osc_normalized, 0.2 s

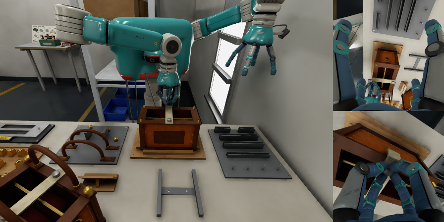R 416 -72 1007, -1 0 -100, 65 76 0, 11, tips 0 -12 123, 12 0 123, 0 12 123, -12 0 123. L 549 174 1160, 0 0 -100, 84 54 0, 126, tips 0 72 124, 73 0 123, 0 -73 124, -73 0 123. Base. Camera 928 -299 1306, -78 34 -53, 39 92 3

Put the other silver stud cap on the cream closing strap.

[0.020, 0.035, -0.017, 0.000, 0.000, 0.000, 1.00, 0.000, 0.000, 0.000, 0.000, 0.000, 0.000, 0.000, 0.000, 0.000, 0.000, 0.000, 0.000, 0.000, 0.000, 0.000, 0.000, 0.000, 0.000, -1.00, 0.000, 0.000, 0.000, 0.000, 0.000, 0.000, 0.000, 0.000, 0.000, 0.000, 0.000, 0.000, 0.000, 0.000, 0.000]
